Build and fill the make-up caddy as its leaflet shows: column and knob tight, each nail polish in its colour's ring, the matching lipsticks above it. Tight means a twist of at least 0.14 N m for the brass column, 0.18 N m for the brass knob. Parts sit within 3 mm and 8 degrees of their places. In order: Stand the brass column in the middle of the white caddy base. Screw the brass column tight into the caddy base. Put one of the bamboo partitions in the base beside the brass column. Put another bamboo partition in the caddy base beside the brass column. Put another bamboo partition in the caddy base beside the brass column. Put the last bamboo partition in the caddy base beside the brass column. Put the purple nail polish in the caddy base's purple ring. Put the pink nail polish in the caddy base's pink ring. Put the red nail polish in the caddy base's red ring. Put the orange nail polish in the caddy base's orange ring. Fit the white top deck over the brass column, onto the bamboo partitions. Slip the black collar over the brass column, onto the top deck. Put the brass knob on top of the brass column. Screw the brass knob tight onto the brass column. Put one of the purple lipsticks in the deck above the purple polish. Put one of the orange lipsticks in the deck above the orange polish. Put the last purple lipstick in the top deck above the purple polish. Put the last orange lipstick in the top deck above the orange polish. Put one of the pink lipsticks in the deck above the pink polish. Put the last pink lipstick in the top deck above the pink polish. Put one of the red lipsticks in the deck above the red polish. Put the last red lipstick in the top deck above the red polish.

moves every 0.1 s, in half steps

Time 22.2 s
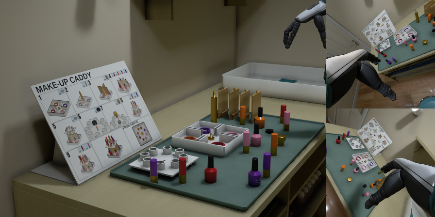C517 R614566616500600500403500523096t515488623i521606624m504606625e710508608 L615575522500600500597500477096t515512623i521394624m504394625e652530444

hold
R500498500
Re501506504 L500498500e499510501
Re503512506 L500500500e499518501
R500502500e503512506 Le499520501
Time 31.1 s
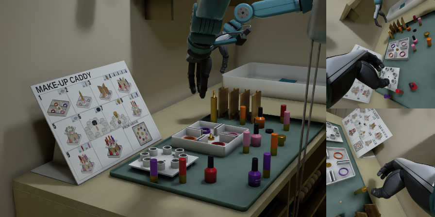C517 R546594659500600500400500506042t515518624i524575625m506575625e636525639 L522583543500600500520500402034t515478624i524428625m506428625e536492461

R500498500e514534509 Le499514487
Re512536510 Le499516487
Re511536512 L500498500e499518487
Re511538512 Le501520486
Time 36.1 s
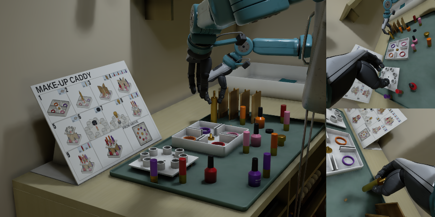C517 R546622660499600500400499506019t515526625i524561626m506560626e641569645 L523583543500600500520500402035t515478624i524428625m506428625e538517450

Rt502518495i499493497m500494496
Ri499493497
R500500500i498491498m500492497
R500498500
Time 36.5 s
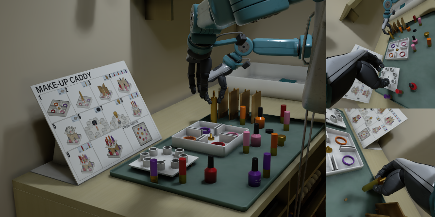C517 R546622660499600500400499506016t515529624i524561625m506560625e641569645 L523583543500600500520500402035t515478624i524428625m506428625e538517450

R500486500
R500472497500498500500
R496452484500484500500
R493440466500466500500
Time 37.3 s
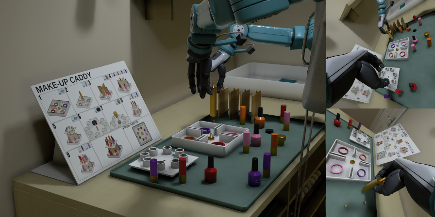C517 R544609646499600501408500461016t515529624i524560626m506560625e634563649 L523583543500600500520500402035t515478624i524428625m506428625e538517450

R483494417497416500500
R485494419500418500500
R483496420500418500500
R483498420500418500500
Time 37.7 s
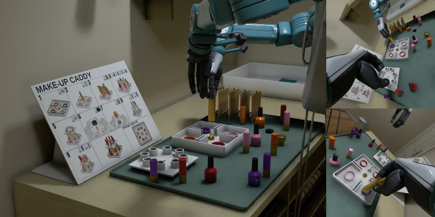C517 R540608627499600500455500411016t515529624i524560626m506560625e619558644 L523583543500600500520500402035t515478624i524428625m506428625e538517450

R485504422500418500500
R486508426500424500500
R491514449500448500500
R495518474500472500500
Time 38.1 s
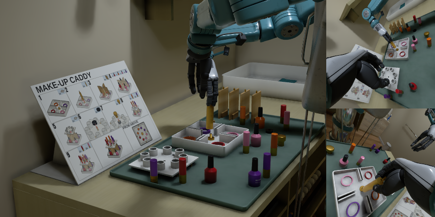C517 R538610612499600499506499400016t515529624i524560626m506560625e601549631 L522583543500600500520500402035t515478624i524428625m506428625e538517450

R499512493
hold
hold
R500500500
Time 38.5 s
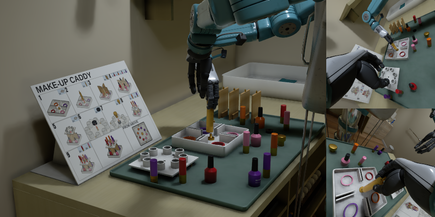C517 R538612611500600499511499401016t515529624i524560626m506560625e599547628 L523583543500600500520500402035t515478624i524428625m506428625e538517450

hold
hold
hold
R500504500500500497500
R501508499499500493500
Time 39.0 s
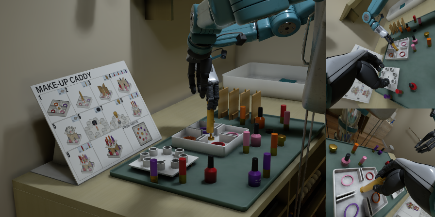C517 R538613611501600499510499401016t515529624i524560626m506560625e598547628 L523583543500600500520500402035t515478624i524428625m506428625e538517450

R501508499
R500508500e489488494
R500508500e489492497
R501508501e490494493
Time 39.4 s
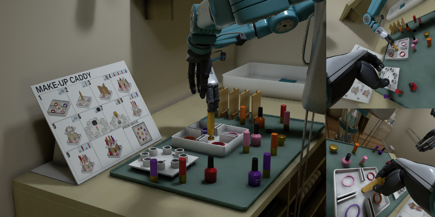C517 R538615611503600499510498401016t515529624i524560626m506560625e595543625 L523583543500600500520500402035t515478624i524428625m506428625e538517450

R500504500e493494495
Re496498498
hold
hold
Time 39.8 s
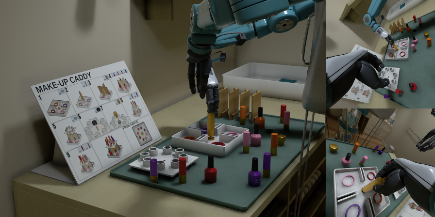C517 R538615611503600499510498401016t515529624i524560626m506560625e595543624 L523583543500600500520500402035t515478624i524428625m506428625e538517450

hold
R499504499
R497508500500502500500
R496506501500510500500
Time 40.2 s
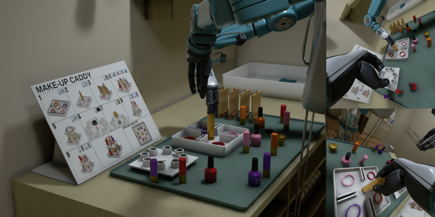C517 R538616611503600499509498400016t515529624i524560626m506560625e593541622 L523583543500600500520500402035t515478624i524428625m506428625e538517450

R499502501500520500500e542538557
R500500500501526501500
R501502499499526501500e543528555
R500502500499528501500
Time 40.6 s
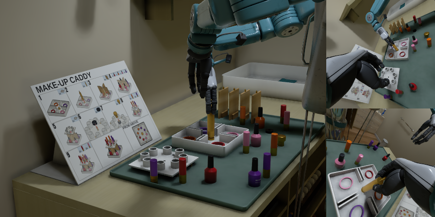C517 R538616611502600498491498400016t516529624i524561626m506560625e602548633 L523583543500600500520500402035t515478624i524428625m506428625e538517450

R500502500500550500500t500515496m499494498
R500502500500578500500
R501502501500592500500
R500502503499594501500
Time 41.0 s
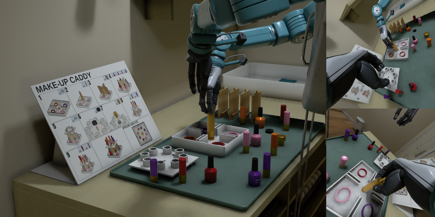C517 R538616611502600498438500421016t515529624i524560626m506560625e616555645 L523583543500600500520500402035t515478624i524428625m506428625e538517450

R500504500499592501500
R500502500499588501500
R500502500499588501500
R500502500500594500500
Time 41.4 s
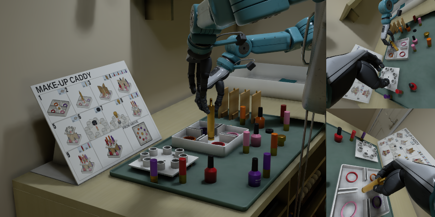C517 R538616611499600497403499476016t514529624i524560626m505560625e627562647 L523583543500600500520500402035t515478624i524428625m506428625e538517450

R500502500501602501500
R500502500501606501500
R500502500501606501500t504516496i499492497
R500502500500606500500
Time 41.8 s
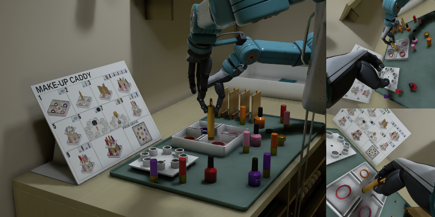C517 R538616611497600498414498551016t514529624i524560626m505560625e629573631 L523583543500600500520500402035t515478624i524428625m506428625e538517450

R500502500501606499500e453510408
R501504499501606499500e430482431
R501504499501606499500e415458453
R500502497501606499500e407442458
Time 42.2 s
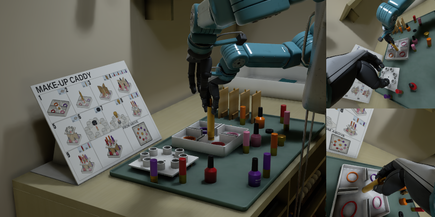C517 R538616611496600500475499597016t514529624i524560625m505560625e616570617 L523583543500600500520500402035t515478624i524428625m506428625e538517450

R500502497501604499500e408430454
R500502497501588499500e421430456
R500502500500568497500e439436461
R500502500500540497500
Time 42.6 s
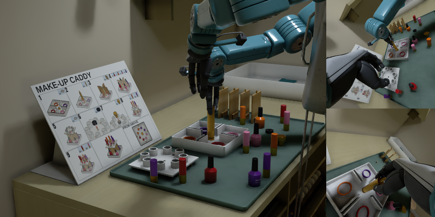C517 R538616611497600503530498595016t513529624i524560626m505560626e600557608 L523583543500600500520500402035t515478624i524428625m506428625e538517450

hold
hold
hold
Rt503509498i499495499m500496499
Rt500501500i500499500m500499500e498494507
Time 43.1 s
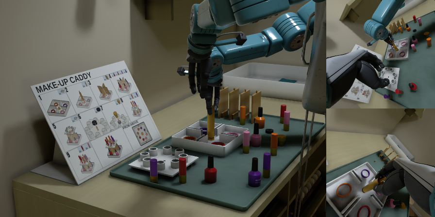C517 R538616611498600503536498593016t514529624i524560626m505560626e598555606 L523583543500600500520500402035t515478624i524428625m506428625e538517450

R500502500499498499500t500499500i500501500m500501500
R500502500497494497500t500498500i500501500m500502500
R497502500497470497500t500498500i500502500m500502500e507504540
R497500500497444497500t500498500i500503500m500503500e518506573
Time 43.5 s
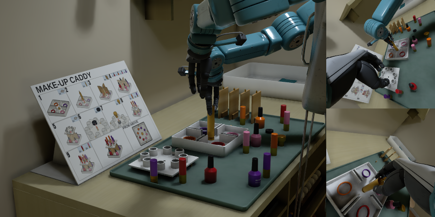C517 R538616611498600502527499596021t513527624i525562626m505563626e598555611 L523583543500600500520500402035t515478624i524428625m506428625e538517450

R500500500497418497500t501496500i500507499m500506499
R501500499497402497500t501498500m501507499
R503502500500396497500t501500500i499504500m501504500e544500598
R501500501500396497500t501501500m501501500
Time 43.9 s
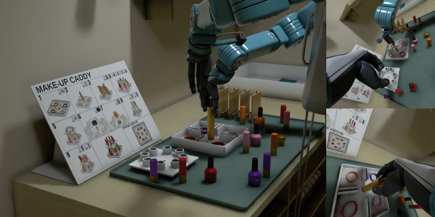C517 R538616611499600501460499592030t514524624i524568625m506569625e606556630 L523583543500600500520500402035t515478624i524428625m506428625e538517450

R501500501499396499500m500499500
R500500500497396500500e542466586
R500500500500396500500
R499498501500396500500
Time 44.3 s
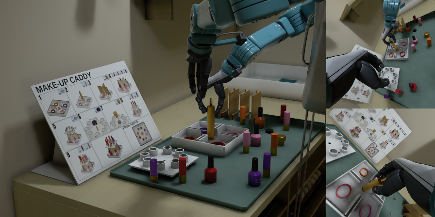C517 R538616611500600501411500546028t515525624i523569626m506569625e615550648 L523583543500600500520500402035t515478624i524428625m506428625e538517450

R499500501499396499500e512440554
R499500501497400500500
R496498504497422500500
R496496504499444501500
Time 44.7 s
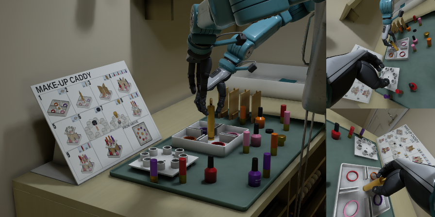C517 R539617611500600501405501468028t515525624i523569626m506569625e615537657 L523583543500600500520500402035t515478624i524428625m506428625e538517450

R496496501499454501500
R497498503500458500500
R496498504500458500500
R497498503500454500500
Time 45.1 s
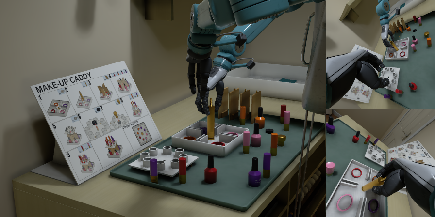C517 R538616611500600501421500439028t515525624i523569626m506569625e610530656 L523583543500600500520500402035t515478624i524428625m506428625e538517450

R499498499500450500500e512556486
R501500499500448500500e507562478
R500502500500442500500e494554464
R500502500501426499500
